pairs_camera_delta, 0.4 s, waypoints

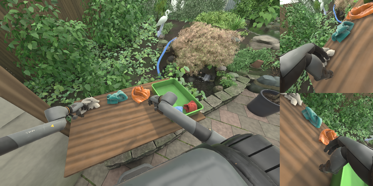R 105 107 738, 0 68 73, -50 -64 59, 45, tips 17 16 124, 26 77 125, 6 78 125, -15 78 121. L -427 149 717, 1 61 79, -11 79 -61, 40, tips 17 -19 123, 26 -75 125, 6 -75 125, -15 -76 121. Base. Camera 736, 0 -68 -73

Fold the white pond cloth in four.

R: position x=+1 y=+35 z=+39 grip=-1 thumb thumb_x=+0 thumb_y=+1 thumb_z=+0 index index_x=+0 index_y=+0 index_z=-1 middle middle_x=+0 middle_y=+0 middle_z=+0 ring ring_x=+0 ring_y=+0 ring_z=+0 | L: position x=+0 y=+36 z=+39 grip=-1 thumb thumb_x=+0 thumb_y=-1 thumb_z=+0 index index_x=+0 index_y=+1 index_z=+0 middle middle_x=+0 middle_y=+0 middle_z=+0 ring ring_x=+0 ring_y=-1 ring_z=+0 | base forward=+0 left=+0 turn_left=+0.0
